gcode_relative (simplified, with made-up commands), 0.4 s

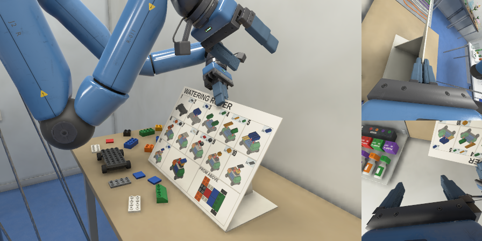R 551 -249 411, 81 -6 -58, -25 86 -44, 94. L 597 -48 256, -17 -76 -63, -84 -23 50, 7. Base. Camera 247 -734 449, 29 90 -32, 95 -30 3

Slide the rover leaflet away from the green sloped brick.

T2 G91 G1 X1.9 Y-8.3 Z11.2 A0.0 B0.0 C0.0 S0.0
